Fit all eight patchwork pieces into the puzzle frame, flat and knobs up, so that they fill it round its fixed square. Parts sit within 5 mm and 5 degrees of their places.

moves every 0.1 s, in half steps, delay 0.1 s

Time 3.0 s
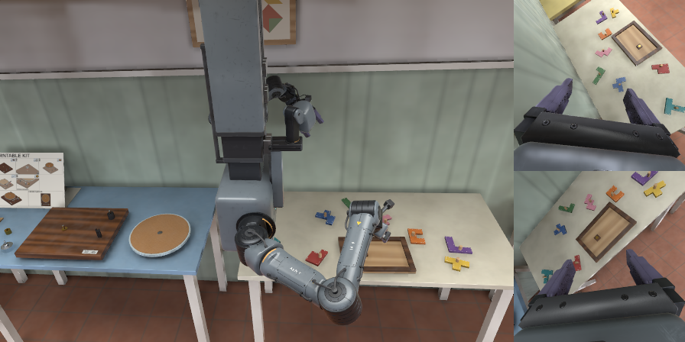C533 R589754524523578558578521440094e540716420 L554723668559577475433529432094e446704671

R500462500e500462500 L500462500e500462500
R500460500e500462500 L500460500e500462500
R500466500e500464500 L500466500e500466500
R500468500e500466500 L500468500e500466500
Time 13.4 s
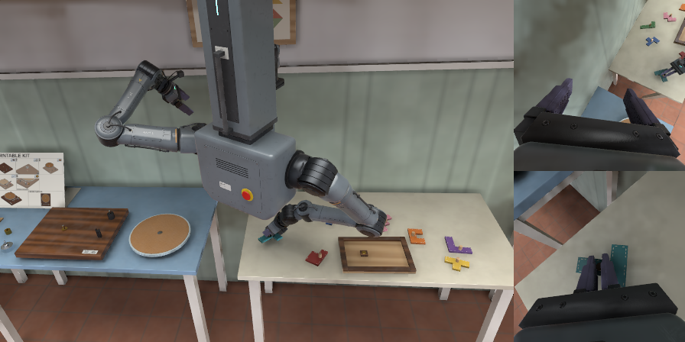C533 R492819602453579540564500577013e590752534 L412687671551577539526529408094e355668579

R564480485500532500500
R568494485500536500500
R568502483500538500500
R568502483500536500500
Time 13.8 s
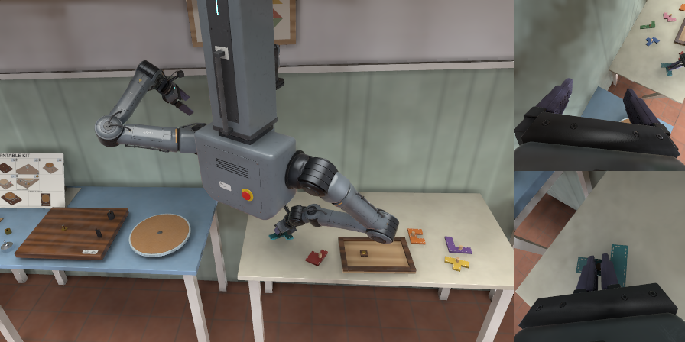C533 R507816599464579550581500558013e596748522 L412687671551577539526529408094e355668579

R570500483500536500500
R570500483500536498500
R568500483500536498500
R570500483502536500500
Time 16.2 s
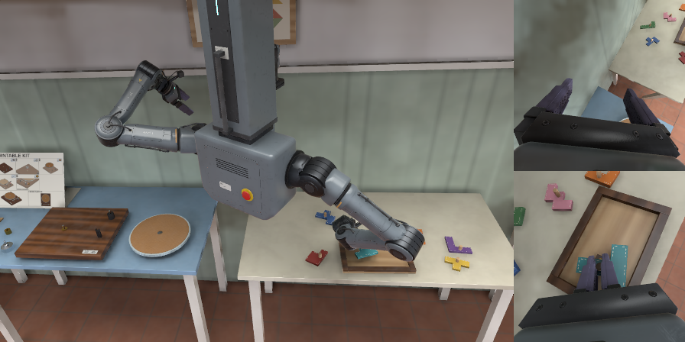C533 R599816571554579530549500413013e602731485 L412687671551577539526529408094e355668579

R558498478500532500500
R550500482500528500500
R540506486500522500500
R530512488500516500500
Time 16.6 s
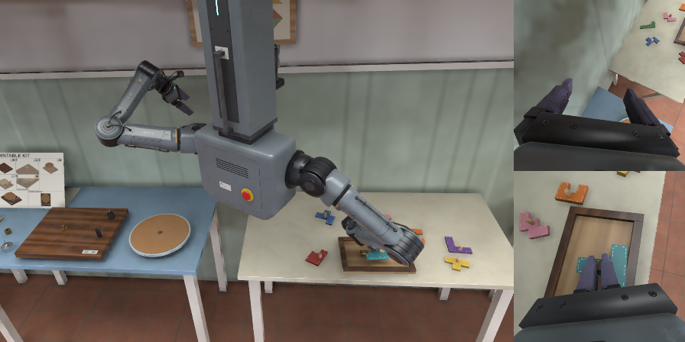C533 R612816566559579517527500404013e600731480 L412687671551577539526529408094e355668579

R518518492500510500500
R512522496500506500500
R506518500
R502514500
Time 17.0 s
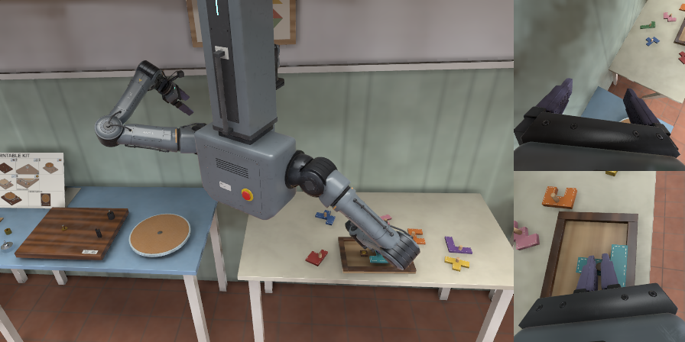C533 R616820565560579512520500402013e597734479 L412687671551577539526529408094e355668579

hold
hold
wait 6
R502502498
R504504498
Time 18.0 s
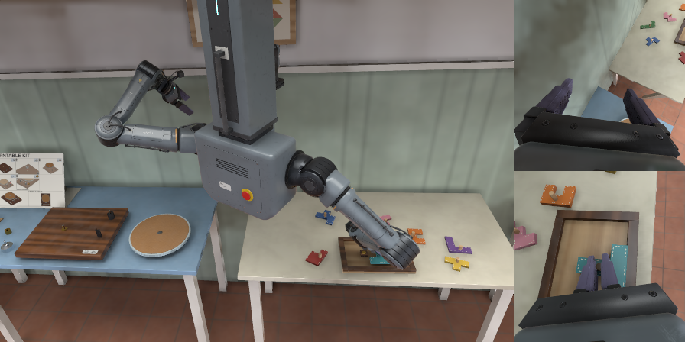C533 R616821565560579513520500402013e597735480 L412687671551577539526529408094e355668579

R502504498
R500506500
R500510500
R500510500
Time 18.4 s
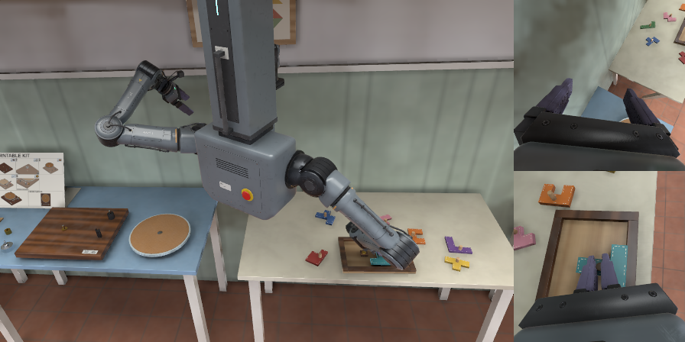C533 R616823564560579512520500402013e597735480 L412687671551577539526529408094e355668579

R500510502
R500510502
R500510500
R500512498
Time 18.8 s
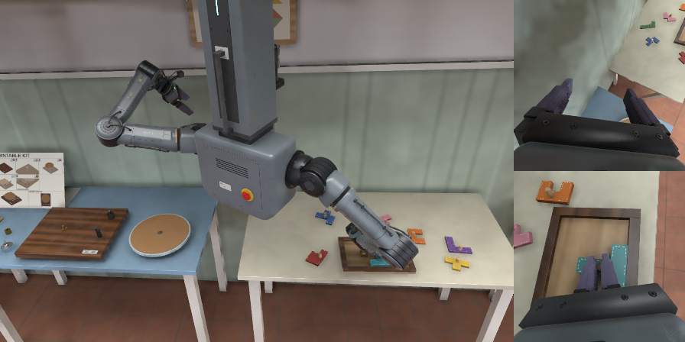C533 R616825565560579513520500402013e597736481 L412687671551577539526529408094e355668579

R500510500
hold
hold
R500500500500500500500
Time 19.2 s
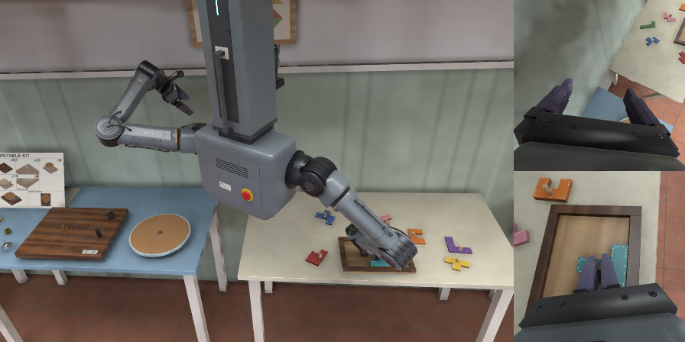C533 R616827564560579512520500402013e597737482 L412687671551577539526529408094e355668579

hold
hold
hold
R500500500500500500510
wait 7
R500490500
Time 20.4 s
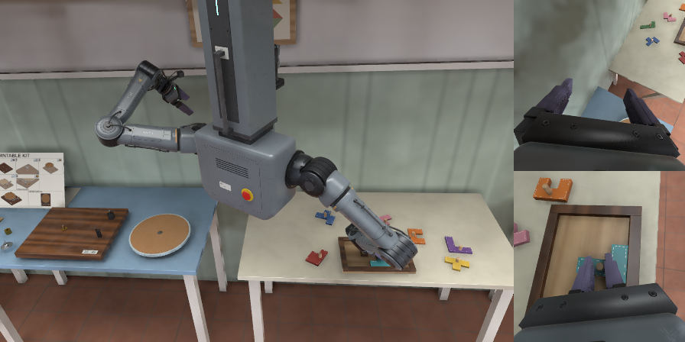C533 R616827564560579512520500402023e597737482 L412687671551577539526529408094e355668579

R502476500
R512464498500502500500
R524456498500504498519
R548460496502506498500
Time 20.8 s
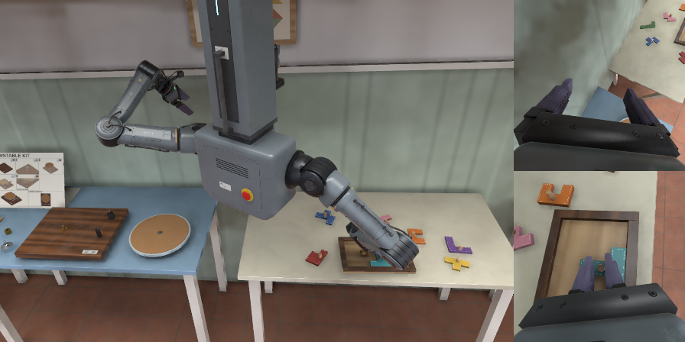C533 R617822564560579512520500402023e597735480 L412687671551577539526529408094e355668579

R572470495502508496500
R588484491500510496500
R600494491500510496500
R602500489500512496500
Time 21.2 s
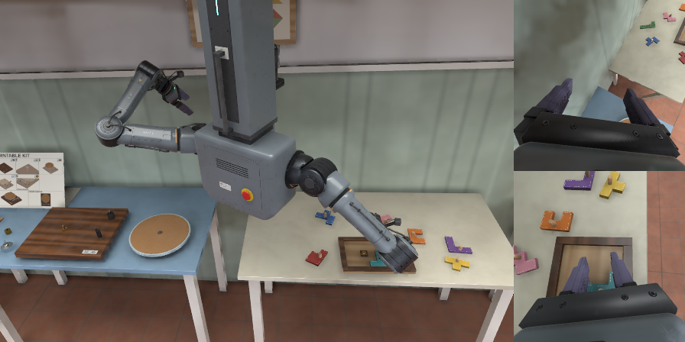C533 R632815563563577509514500401042e594735476 L412687671551577539526529408094e355668579

R604498491500512494500
R604498493500512494500e502516524
R602498491500512496500
R600498491502510496500
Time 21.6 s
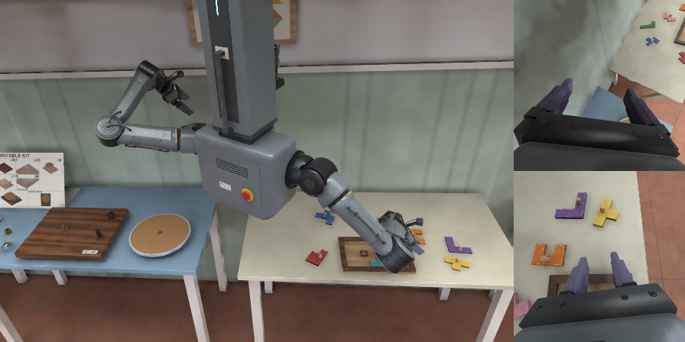C533 R655815561566575503505500400042e594739480 L412687671551577539526529408094e355668579

R604498491502510494500
R600504489500512494500
R592512491500510496500
R576518493500508496500
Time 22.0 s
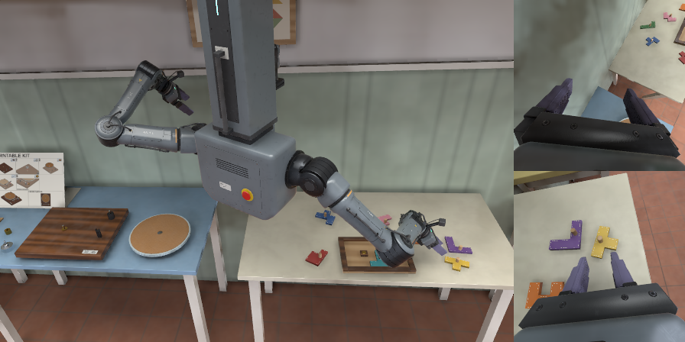C533 R678815559569573497496500400042e597741489 L412687671551577539526529408094e355668579

R558522496500506496500
R536524498500504498500
R522520498500502498500
R512512500500502498500
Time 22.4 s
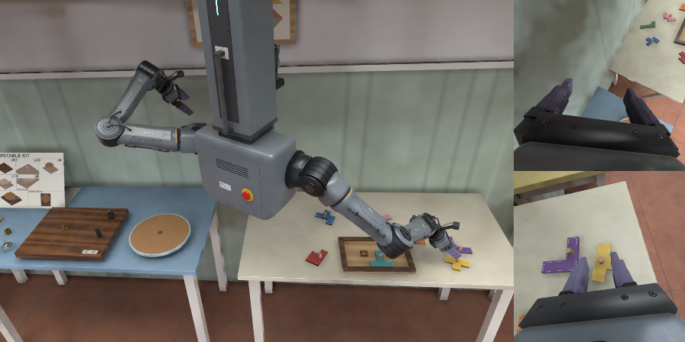C533 R691820558570571494491500400042e599742499 L412687671551577539526529408094e355668579

hold
hold
hold
R508512500500500500494
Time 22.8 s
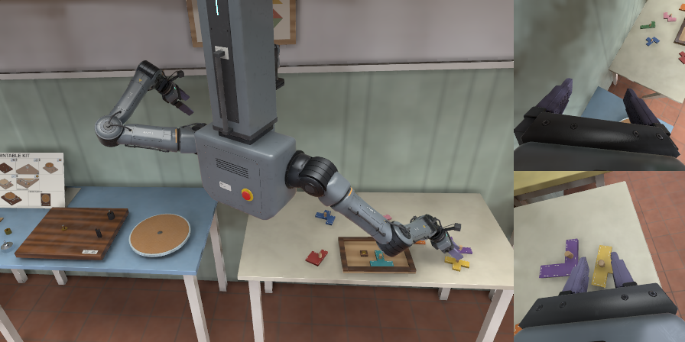C533 R693822558570571493490500401042e600743501 L412687671551577539526529408094e355668579

R514522500
R516526500
R516526500
R510520500
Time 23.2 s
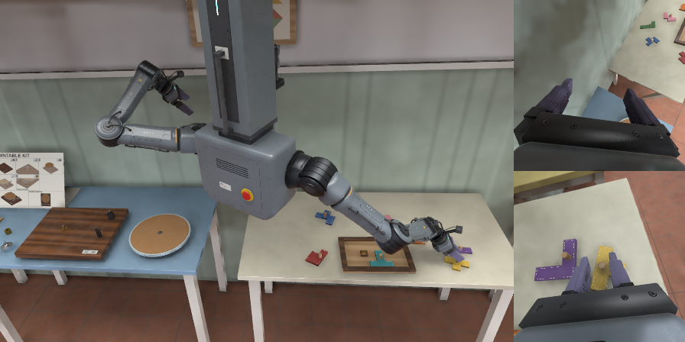C533 R695826557570571493490500401036e600743505 L412687671551577539526529408094e355668579

R502514500
R502508498
hold
hold
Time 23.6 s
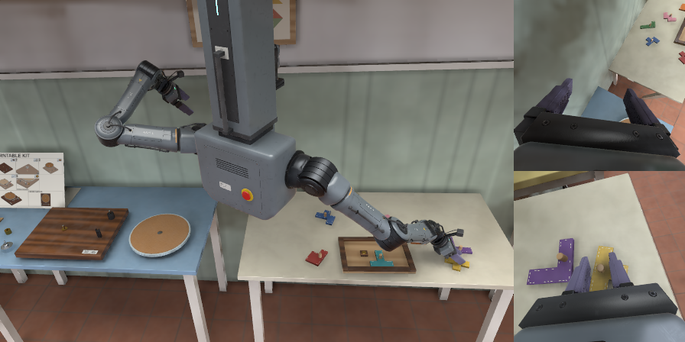C533 R697829557570571493490500401036e600744509 L412687671551577539526529408094e355668579

R498500500500500500464
hold
hold
hold
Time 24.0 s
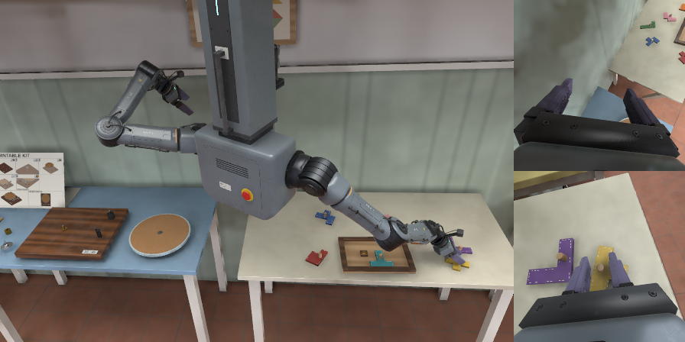C533 R697829557570571493490500401036e600744509 L412687671551577539526529408094e355668579

hold
hold
hold
hold
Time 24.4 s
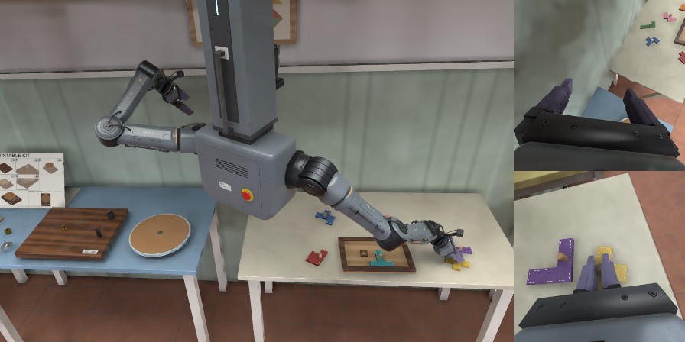C533 R697829557570571493490500401013e600744509 L412687671551577539526529408094e355668579

hold
hold
R500486502
R496470502
R484454506498498500500
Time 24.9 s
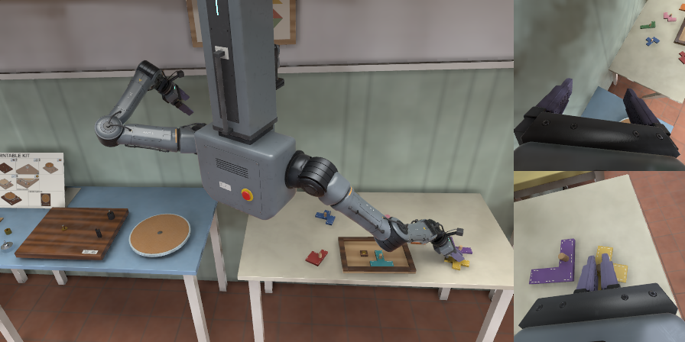C533 R696827558570571493490500401012e600744508 L412687671551577539526529408094e355668579

R466448512500494500500
R440454522500492500500e490494444
R420466529500490500500
R404484535500490500500
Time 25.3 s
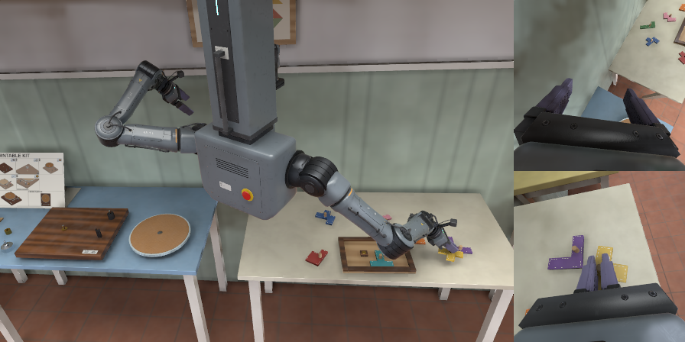C533 R686817561571571496495500400012e599742497 L412687671551577539526529408094e355668579

R400494537500488500500
R396502539500488500500
R398502539500488500500
R398502539500488500500
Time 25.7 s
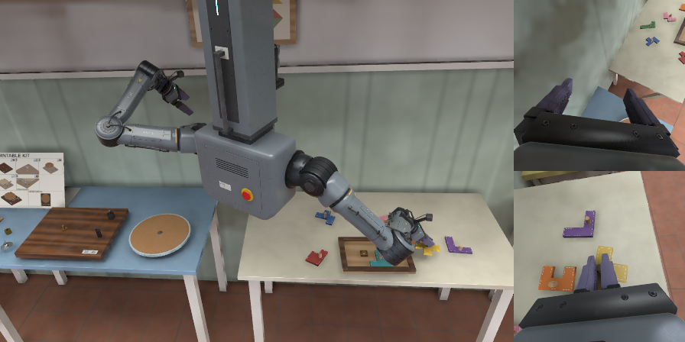C533 R664815569571570503504500400012e597741490 L412687671551577539526529408094e355668579

R398500537500488500500
R398500537500488502500
R398500539500488502500
R396502541500486500500
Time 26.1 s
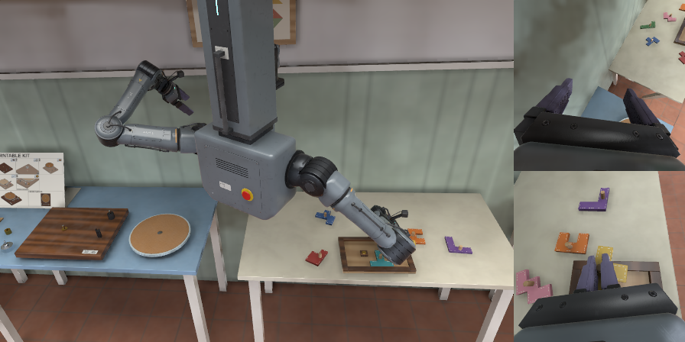C533 R641815577570571509513500401012e598739489 L412687671551577539526529408094e355668579

R400502539500486500500
R410500533500490500500
R418502529500492500500
R436508523498492500500
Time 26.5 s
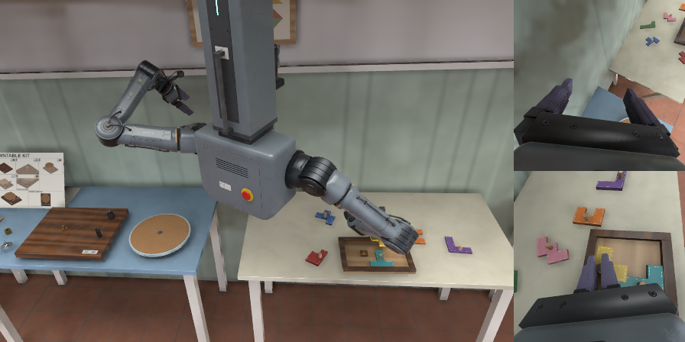C533 R620815586569571516522501402012e603737498 L412687671551577539526529408094e355668579

R454514516498494500500
R470518510500496500500
R480522506
R490520502
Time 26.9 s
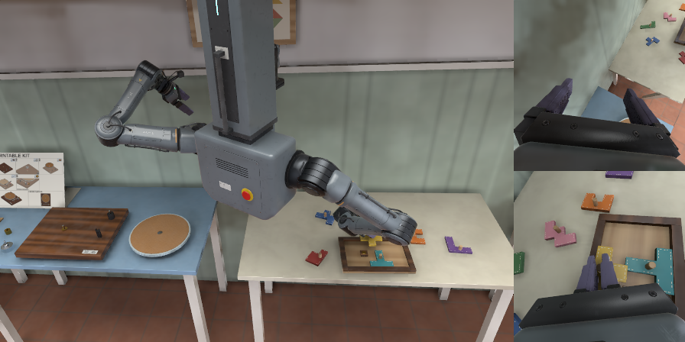C533 R611818589569570518526500403012e605737507 L412687671551577539526529408094e355668579

R496516500e490514500
R500508500
hold
hold
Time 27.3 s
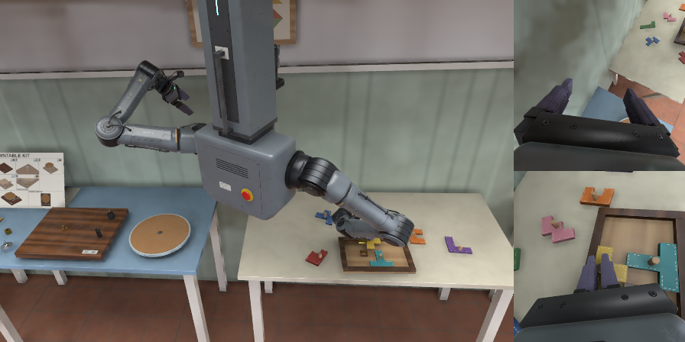C533 R610821589568571518526500403012e604739508 L412687671551577539526529408094e355668579

hold
hold
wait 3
R500502500
R500504500500498500500
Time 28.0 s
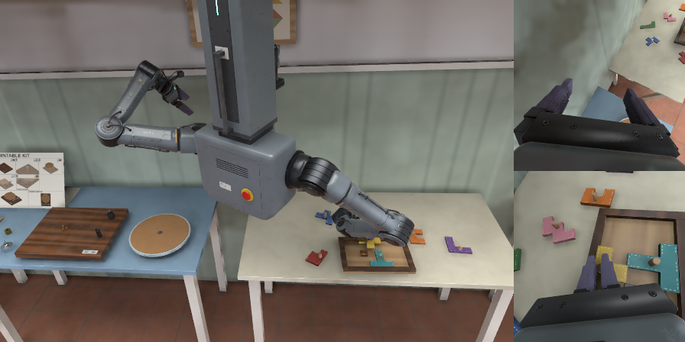C533 R610821589568571518526500403012e604739509 L412687671551577539526529408094e355668579

R498506500
R500506500
R500508500
R500510500
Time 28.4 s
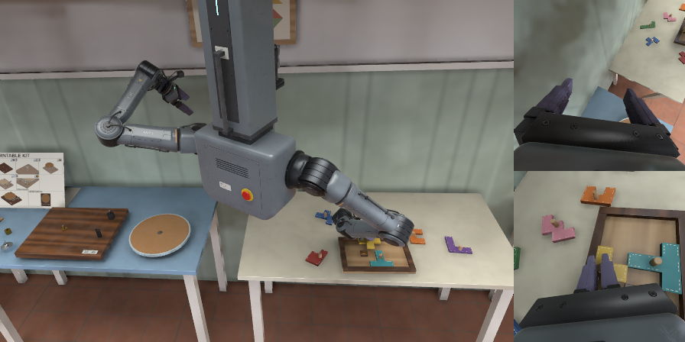C533 R610822589568571519527500404012e604740509 L412687671551577539526529408094e355668579

R498512498
R500512500
R500512500
R500510500
